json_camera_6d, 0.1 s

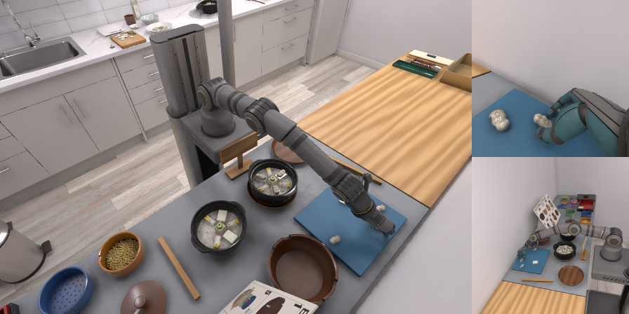R 440 213 736, 37 43 82, 60 56 -57, 15, tips 13 21 105, 13 60 105, 5 37 62. Base. Camera 727, -5 -69 -72
{"arm": {"position": [0.440, 0.213, 0.736], "rotation": [0.704, -0.709, 0.051, 0.604, 0.559, -0.568], "gripper": 0.015, "thumb": [0.013, 0.021, 0.105], "index": [0.013, 0.060, 0.105], "middle": [0.005, 0.037, 0.062]}, "base": [0.000, 0.000, 0.000]}

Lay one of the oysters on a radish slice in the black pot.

{"arm": {"position": [0.440, 0.213, 0.736], "rotation": [0.704, -0.709, 0.051, 0.604, 0.559, -0.568], "gripper": 0.009, "thumb": [0.013, 0.026, 0.104], "index": [0.013, 0.056, 0.105], "middle": [0.005, 0.037, 0.062]}, "base": [0.000, 0.000, 0.000]}
